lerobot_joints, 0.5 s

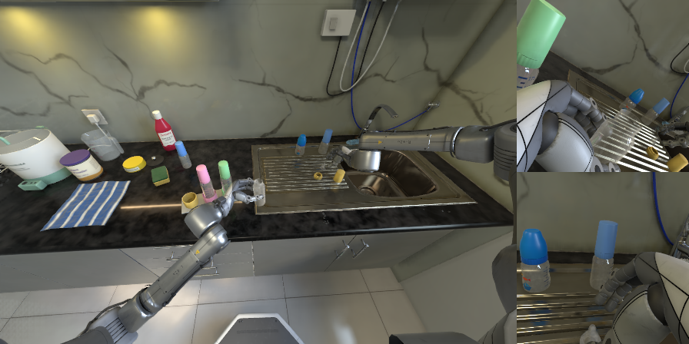R joints 77 65 -102 80 -151 20 -59, 766 -362 909, 34 37 -86, 89 -42 17, 45, tips 14 20 134, 25 81 136, 7 81 136, -11 43 71. L joints 8 22 -41 121 4 -37 98, 550 -16 957, 19 -93 -31, -98 -20 1, 33, tips 15 -26 133, 25 -75 135, 7 -76 135, -11 -75 131. Torso joints 764. Camera 137 -4 1466, 71 -2 -70, -3 -100 0
{"right_j1.pos": 77.3, "right_j2.pos": 65.3, "right_j3.pos": -102.4, "right_j4.pos": 80.4, "right_j5.pos": -150.5, "right_j6.pos": 20.1, "right_j7.pos": -59.0, "right_grip.pos": 44, "right_thumb_x.pos": 13.5, "right_thumb_y.pos": 19.7, "right_thumb_z.pos": 134.1, "right_index_x.pos": 25.4, "right_index_y.pos": 80.9, "right_index_z.pos": 135.6, "right_middle_x.pos": 7.3, "right_middle_y.pos": 81.5, "right_middle_z.pos": 135.6, "right_ring_x.pos": -10.6, "right_ring_y.pos": 43.1, "right_ring_z.pos": 70.8, "left_j1.pos": 8.1, "left_j2.pos": 21.6, "left_j3.pos": -40.7, "left_j4.pos": 121.0, "left_j5.pos": 4.0, "left_j6.pos": -36.9, "left_j7.pos": 97.6, "left_grip.pos": 32, "left_thumb_x.pos": 14.6, "left_thumb_y.pos": -26.0, "left_thumb_z.pos": 133.4, "left_index_x.pos": 25.4, "left_index_y.pos": -74.8, "left_index_z.pos": 134.9, "left_middle_x.pos": 6.7, "left_middle_y.pos": -76.3, "left_middle_z.pos": 134.7, "left_ring_x.pos": -10.8, "left_ring_y.pos": -75.1, "left_ring_z.pos": 131.2, "t1.pos": 763.9}

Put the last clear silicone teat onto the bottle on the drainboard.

{"right_j1.pos": 71.0, "right_j2.pos": 62.2, "right_j3.pos": -96.5, "right_j4.pos": 76.4, "right_j5.pos": -152.4, "right_j6.pos": 20.4, "right_j7.pos": -60.9, "right_grip.pos": 10, "right_thumb_x.pos": 17.1, "right_thumb_y.pos": 39.7, "right_thumb_z.pos": 134.2, "right_index_x.pos": 25.4, "right_index_y.pos": 64.9, "right_index_z.pos": 135.7, "right_middle_x.pos": 7.3, "right_middle_y.pos": 64.1, "right_middle_z.pos": 135.4, "right_ring_x.pos": -10.6, "right_ring_y.pos": 43.1, "right_ring_z.pos": 70.9, "left_j1.pos": 8.1, "left_j2.pos": 21.6, "left_j3.pos": -40.8, "left_j4.pos": 120.9, "left_j5.pos": 4.0, "left_j6.pos": -36.8, "left_j7.pos": 97.7, "left_grip.pos": 18, "left_thumb_x.pos": 15.6, "left_thumb_y.pos": -65.0, "left_thumb_z.pos": 117.4, "left_index_x.pos": 22.9, "left_index_y.pos": -52.3, "left_index_z.pos": 127.9, "left_middle_x.pos": 6.1, "left_middle_y.pos": -63.5, "left_middle_z.pos": 130.6, "left_ring_x.pos": -10.7, "left_ring_y.pos": -69.0, "left_ring_z.pos": 129.8, "t1.pos": 764.6}
